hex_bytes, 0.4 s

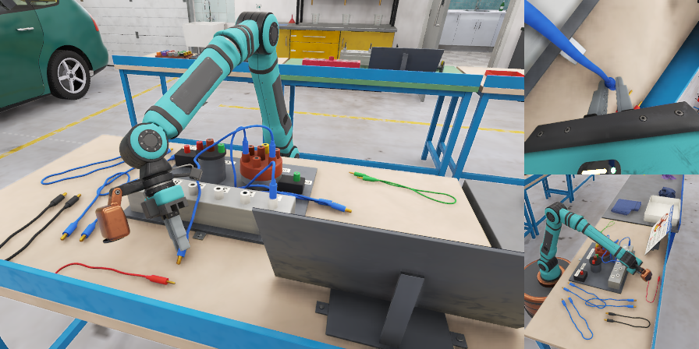R -173 465 504, 35 82 -45, 58 -57 -58, 14. Base. Camera 485, 0 50 87, 100 0 0

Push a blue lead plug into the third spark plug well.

8EE95653C9BE93DA7BFF0800800800
